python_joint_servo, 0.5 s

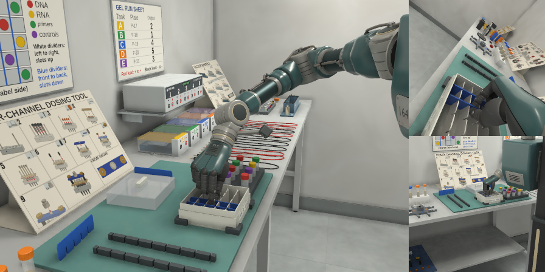R joints 66 71 -91 113 96 -32 -35, 452 -163 52, 7 10 -99, 43 89 12, 0, tips 16 39 124, 17 54 126, 7 45 63, -10 43 56, -22 42 51. Torso joints 695. Camera 420 603 439, 6 -96 -28, -100 -6 -2
arm.servo_j([1.151, 1.235, -1.587, 1.975, 1.683, -0.550, -0.613])
arm.gripper.move(0.000)
arm.move_thumb(0.016, 0.039, 0.124)
arm.move_index(0.017, 0.054, 0.126)
arm.move_middle(0.007, 0.045, 0.063)
arm.move_ring(-0.010, 0.043, 0.056)
arm.move_little(-0.022, 0.042, 0.051)
torso.move(0.695)

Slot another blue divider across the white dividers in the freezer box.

arm.servo_j([1.150, 1.234, -1.587, 1.974, 1.683, -0.549, -0.614])
arm.gripper.move(0.005)
arm.move_thumb(0.016, 0.033, 0.124)
arm.move_index(0.016, 0.061, 0.126)
arm.move_middle(0.007, 0.044, 0.070)
arm.move_ring(-0.010, 0.040, 0.062)
arm.move_little(-0.021, 0.040, 0.056)
